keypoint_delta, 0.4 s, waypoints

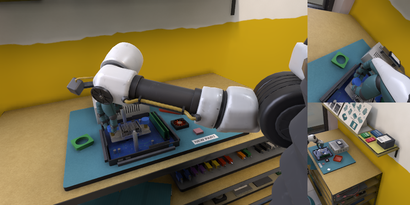R -145 287 473, 1 100 0, -61 0 79, 17, tips 16 29 124, 24 61 125, 6 62 125, -10 41 57, -21 40 52. Base. Camera 356, -3 42 91, 100 7 0

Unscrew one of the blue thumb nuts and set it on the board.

R500499500499501529498501470t500514496i499494498m500495498r499503498l500501499 B500500500
